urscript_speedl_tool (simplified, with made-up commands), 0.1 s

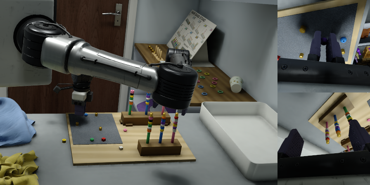R 175 585 1272, 0 100 0, -93 0 37, 94. L -165 773 1543, 0 100 0, 13 0 99, 14. Base. Camera 831, 4 39 92, 99 -11 0

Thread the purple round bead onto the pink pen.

right: speedl(in_tool([0.000, 0.000, 0.000, 0.00, 0.00, 0.00]), a=5)
right: rq_move(0)
left: speedl(in_tool([-0.158, 0.050, -0.157, 0.00, -0.01, 0.14]), a=5)
left: rq_move(230)
set_base([0.000, 0.000, 0.00])
